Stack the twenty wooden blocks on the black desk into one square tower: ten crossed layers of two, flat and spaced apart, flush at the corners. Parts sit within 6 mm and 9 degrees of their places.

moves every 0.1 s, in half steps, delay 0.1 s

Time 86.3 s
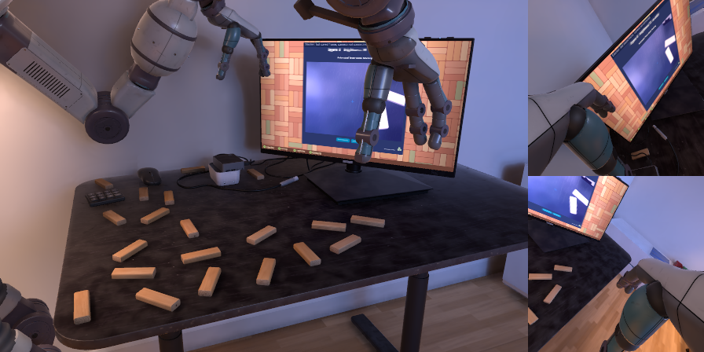C518 R550538399500600501581499559119t521486652i530630654m506630655e470396339 L488525543500600500419500441119t521513652i530370654m506370654e392554543

hold
B500499494
B500495480
B500491465
B500490460
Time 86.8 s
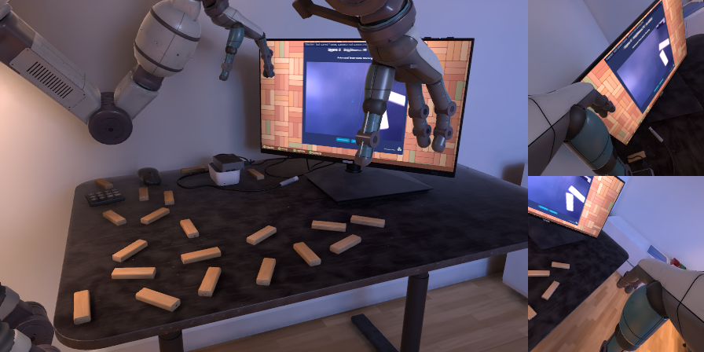C518 R548537388500600500584500554119t521486652i530630654m506630655e466396332 L494525535500600499416499445119t521513652i530370654m506370654e399554539

B500492469
hold
hold
hold
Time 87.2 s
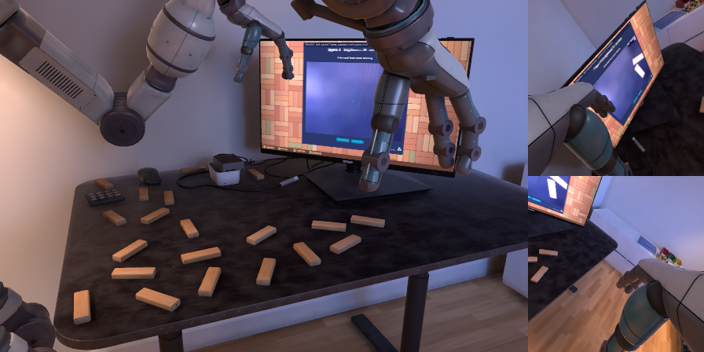C518 R547538373500600502587499550119t521486652i530630654m506630655e462396323 L501524523499600501414500450119t521513652i530370654m506370654e406554534

hold
hold
hold
hold
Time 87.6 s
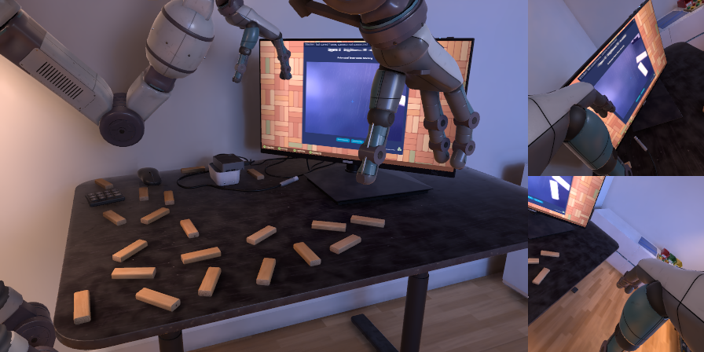C518 R547538375500600501587499550119t521486652i530630654m506630655e462396324 L501524525500600500414500450119t521513652i530370654m506370654e406554535

hold
hold
R499496502 L499496502e499494508
R500482500e495488496 L501480498501500498500e498478510
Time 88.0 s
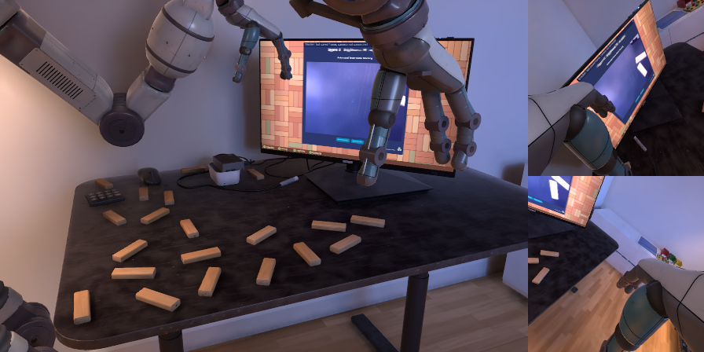C518 R547538375500600501587499550119t521486652i530630654m506630655e462396324 L501524525500600500414500450119t521513652i530370654m506370654e406554535

R503462499501500498500e491472490 L501456498e497460497
R502444501501500496500e488456491 L500438500501500498500e497448480
R498436499e487448495 L498434499501500498500e497444473
R498442499e489450500 L498444499e493448474
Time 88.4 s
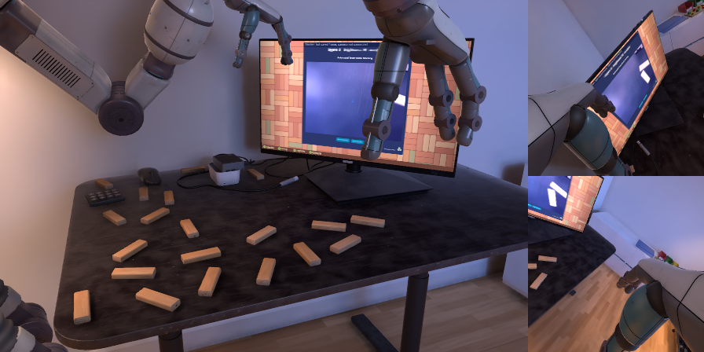C518 R547526375502600502587497550119t521486652i530630654m506630655e459387322 L501512524501600500414501450119t521513652i530370654m506370654e406544533

R500454500e494458500 L499452502e487450476
R500462500e499462504 L502462501e484452475
R500468500e500466506 L501470498e478456473
R498484499499500502500e507476509 L501488498499500502500e471464470
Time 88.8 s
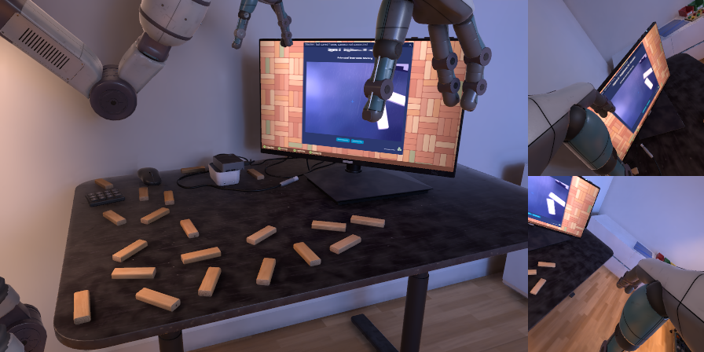C518 R547517375502600502587497550119t521486652i530630654m506630655e458378323 L501502525501600501414501450119t521513652i530370654m506370654e403533527

R496508499499500504500e515494512 L498514499499500504500e474488471
R498514499e512502509 L499520502e487504483
R500512500e507504505
Re496498499
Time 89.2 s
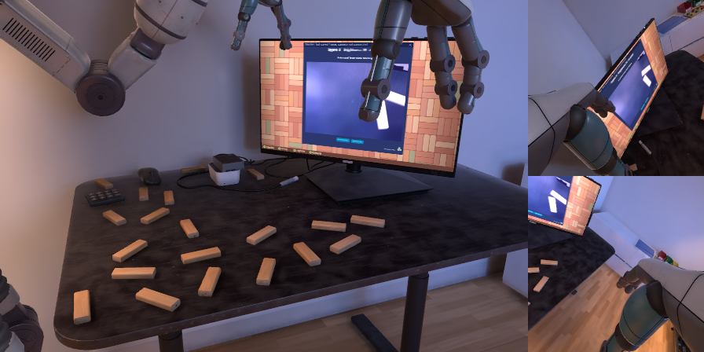C518 R547519375499600501587500550119t521486652i530630654m506630655e460378325 L501506525499600499414499450119t521514652i530370654m506370654e399532523

hold
hold
Ri499500500m500494500
R502498501500500500500i496500500m500465495
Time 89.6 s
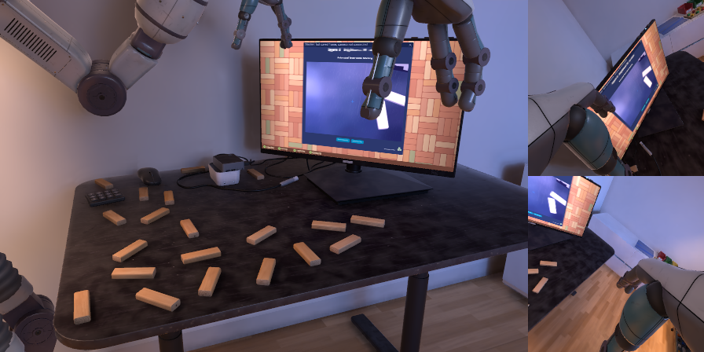C518 R547518375500600501587499550119t521486652i530630654m506629654e460377325 L501505525500600500414500450119t521514652i530370654m506370654e400531523

Ri494500499m501435470
Ri493500499m502437449
Rm503463447
R498496499m502488468
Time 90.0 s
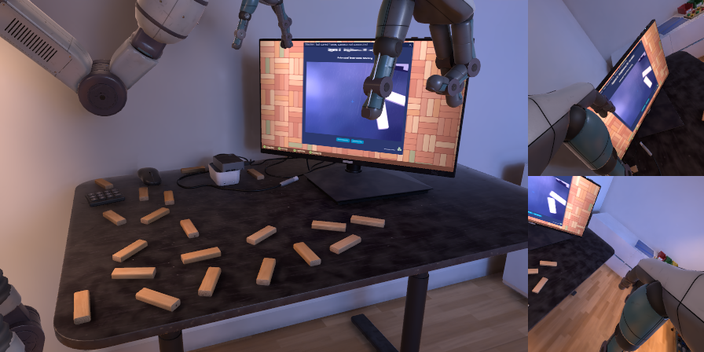C518 R547518375500600501587500550087t521486652i522629653m508557606e460377325 L501505525500600500414500450119t521514652i530370654m506370654e400531523

hold
Rm500499496
hold
hold
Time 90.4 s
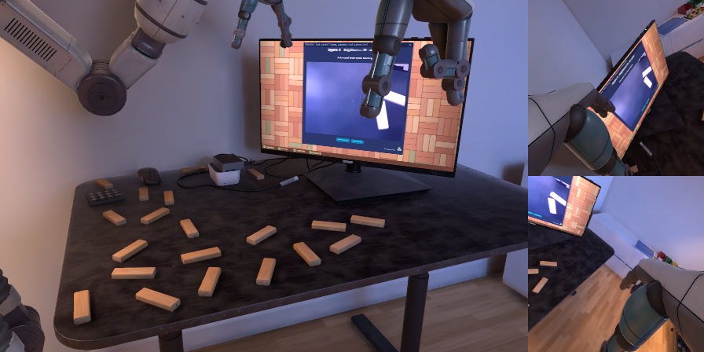C518 R547518375500600501587500550086t521486652i522630653m508555593e460377325 L501505525500600500414500450119t521514652i530370654m506370654e400531523

hold
L508488503e505484521
L517470506501500498500e509466546
L527440512502502494500e517436575
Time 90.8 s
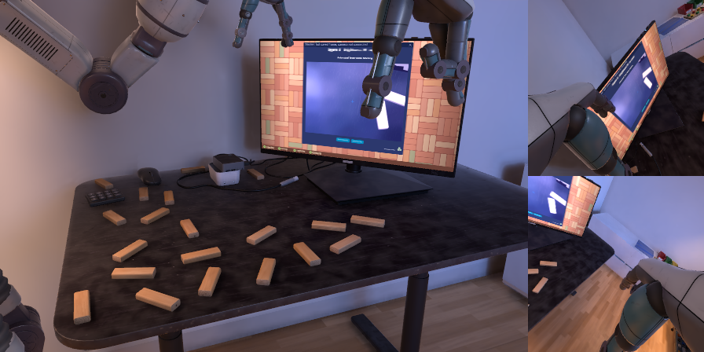C518 R547518375500600501587499550086t521486652i522630653m508555593e460377325 L503500525501600501413501450119t521514652i530370654m506370654e401528528

L536416518503502492500e526408593
L545394523503502492500e530380605
L549382524501502492500e534372587
R501500498 L550376527500502494500e543382550
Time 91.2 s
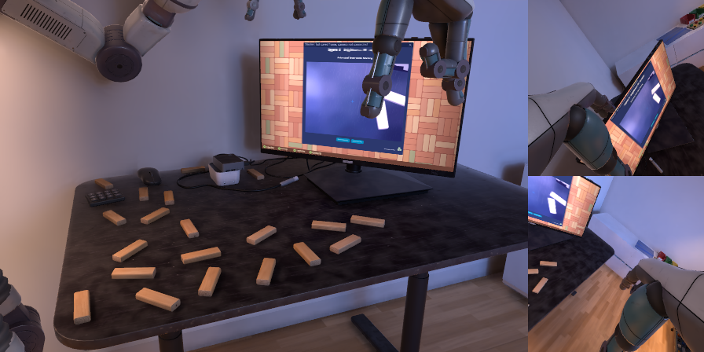C518 R547518375500600501587500550086t521486652i522630653m508555593e460377325 L512481530505600503413506451119t521514652i530370654m506370654e407505547

L552380528e544382536
L557394532497500501500e545384523
L556410538496498505500e539386515
L546442536495498509500e527406514
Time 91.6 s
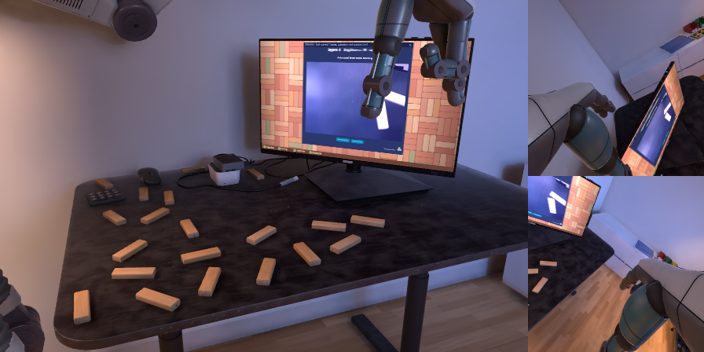C518 R547518374500600501587500550086t521486652i522630653m508555593e460377325 L523459536503600502413503451119t521514652i530370654m506370654e417480552

L530468528495498507500e516438508
L515490516497498503500e508476501
L505494504
hold
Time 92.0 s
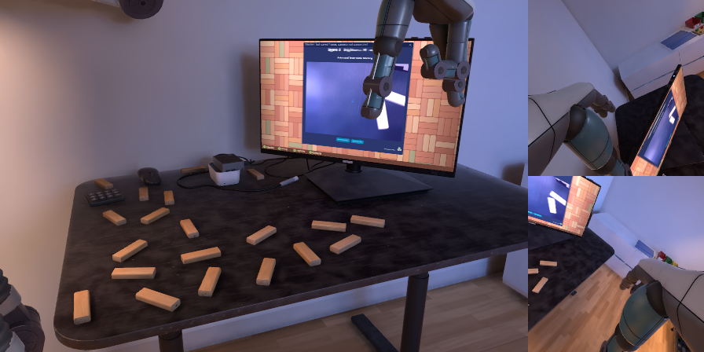C518 R547518375500600501587500550086t521486652i522630653m508555593e460377325 L527455540499600499413499450119t521514652i530370654m506370654e419471553

hold
hold
hold
hold
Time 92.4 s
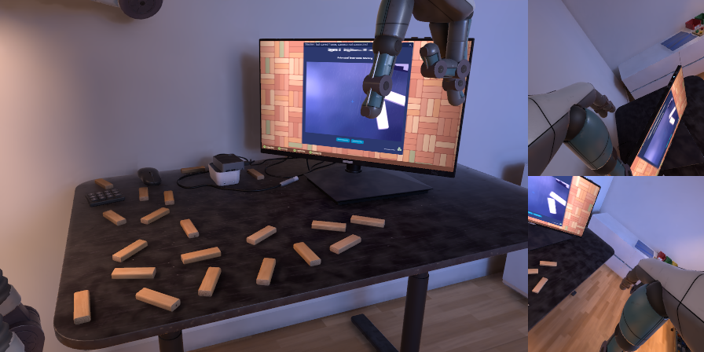C518 R547518375500600501587500550086t521486652i522630653m508555593e460377325 L527455540499600500413499450119t521514652i530370654m506370654e419472553

hold
hold
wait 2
R501502498
R503504497501500498500
